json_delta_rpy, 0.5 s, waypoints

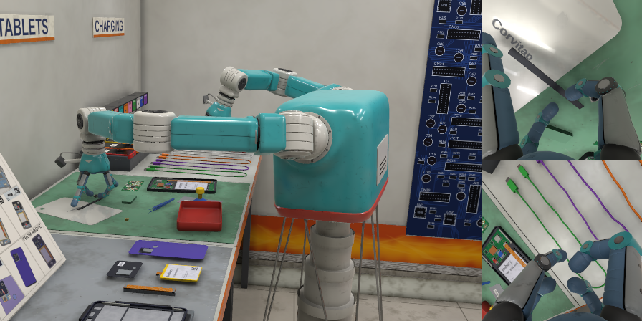R 468 -150 915, 33 12 -94, -88 -33 -35, 6, tips 0 0 123, 19 0 91, 0 19 91, -19 0 91. L 600 291 817, -1 0 -100, 100 0 -1, 17, tips 0 15 111, 92 0 112, 0 -15 111, -95 0 110. Base. Camera -283 1464 1303, 35 -90 -25, -93 -38 4

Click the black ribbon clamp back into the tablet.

{"right": {"position": {"x": 0.1, "y": 0.0, "z": -0.1}, "index": {"index_x": -0.4, "index_y": 0.0, "index_z": 0.5}, "middle": {"middle_x": 0.0, "middle_y": 0.6, "middle_z": 0.3}, "ring": {"ring_x": 0.4, "ring_y": 0.0, "ring_z": 0.5}}, "left": {"position": {"x": 0.6, "y": 0.4, "z": -15.0}, "grip": 0.14, "thumb": {"thumb_x": 0.0, "thumb_y": -0.7, "thumb_z": 0.7}, "index": {"index_x": 3.9, "index_y": 0.0, "index_z": -3.9}, "middle": {"middle_x": 0.0, "middle_y": -0.5, "middle_z": -0.4}, "ring": {"ring_x": -2.2, "ring_y": 0.0, "ring_z": -2.2}}}
